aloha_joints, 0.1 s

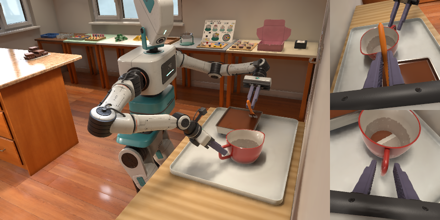R joints 89 84 -109 131 -115 31 14, 444 -224 85, 53 46 -71, 67 -74 2, 40. L joints 63 27 -46 70 -69 83 -65, 539 31 186, -13 -86 -50, -99 15 1, 12. Torso joints 373. Base. Camera 596 -1194 762, -34 83 -44, 94 35 -7
[1.092, 0.477, -0.805, 1.216, -1.204, 1.448, -1.142, 0.09, 1.559, 1.464, -1.905, 2.287, -2.000, 0.549, 0.237, 0.31, 0.373, 0.000, 0.000, 0.000]

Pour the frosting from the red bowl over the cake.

[1.079, 0.415, -0.814, 1.240, -1.215, 1.377, -1.106, 0.00, 1.627, 1.608, -1.839, 2.272, -1.590, 0.622, -0.109, 0.47, 0.373, 0.000, 0.000, 0.000]
